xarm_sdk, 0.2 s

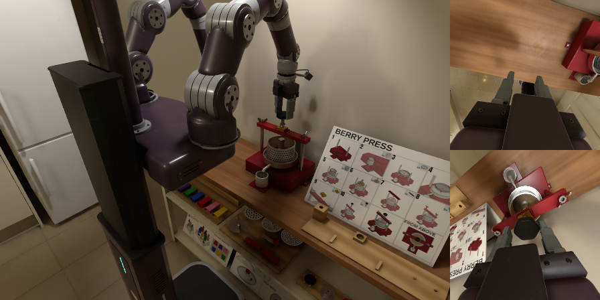R 499 -97 1087, 1 0 -100, 31 95 1, 60. L 418 209 1033, 1 0 -100, 6 -100 0, 45. Base. Camera -337 -653 1539, 58 62 -53, 71 -70 -4
right.set_servo_cartesian([499.2, -97.4, 1087.4, 179.7, 0.3, 161.8])
right.set_gripper_position(540)
left.set_servo_cartesian([417.6, 209.1, 1033.2, -179.9, -0.7, 3.3])
left.set_gripper_position(407)
base.move(0.0, 0.0, 0.0)

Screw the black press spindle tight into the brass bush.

right.set_servo_cartesian([499.0, -97.1, 1087.8, 179.3, 0.4, 164.3])
left.set_servo_cartesian([417.6, 209.3, 1033.2, -179.8, -0.7, 3.3])
base.move(0.2, 0.1, 0.0)
